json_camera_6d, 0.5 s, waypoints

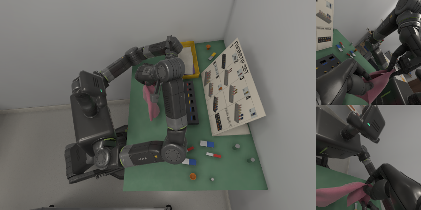R -50 -96 689, 6 20 98, -93 -34 13, 0, tips 15 42 124, 16 57 125, 7 45 63, -10 43 56, -22 41 51. L -7 -115 759, -78 63 1, -59 -74 31, 0, tips 14 -38 125, 17 -52 126, 6 -45 63, -10 -43 56, -22 -42 51. Base. Camera 846, -14 -44 -89
{"right": {"position": [-0.050, -0.096, 0.689], "rotation": [-0.361, 0.918, -0.163, -0.931, -0.344, 0.125], "gripper": 0.000, "thumb": [0.015, 0.042, 0.124], "index": [0.016, 0.057, 0.125], "middle": [0.007, 0.045, 0.063], "ring": [-0.010, 0.043, 0.056], "little": [-0.022, 0.041, 0.051]}, "left": {"position": [-0.007, -0.115, 0.759], "rotation": [-0.207, -0.235, -0.950, -0.592, -0.743, 0.312], "gripper": 0.000, "thumb": [0.014, -0.038, 0.125], "index": [0.017, -0.052, 0.126], "middle": [0.006, -0.045, 0.063], "ring": [-0.010, -0.043, 0.056], "little": [-0.022, -0.042, 0.051]}, "base": [0.000, 0.000, 0.000]}

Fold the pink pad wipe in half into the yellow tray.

{"right": {"position": [-0.054, -0.106, 0.671], "rotation": [-0.361, 0.918, -0.163, -0.931, -0.344, 0.127], "gripper": 0.000, "thumb": [0.015, 0.048, 0.122], "index": [0.017, 0.050, 0.123], "middle": [0.007, 0.045, 0.064], "ring": [-0.011, 0.043, 0.056], "little": [-0.022, 0.041, 0.051]}, "left": {"position": [-0.010, -0.124, 0.741], "rotation": [-0.206, -0.236, -0.950, -0.591, -0.743, 0.313], "gripper": 0.000, "thumb": [0.017, -0.056, 0.119], "index": [0.020, -0.035, 0.119], "middle": [0.006, -0.044, 0.063], "ring": [-0.010, -0.043, 0.056], "little": [-0.022, -0.042, 0.051]}, "base": [0.000, 0.000, 0.000]}
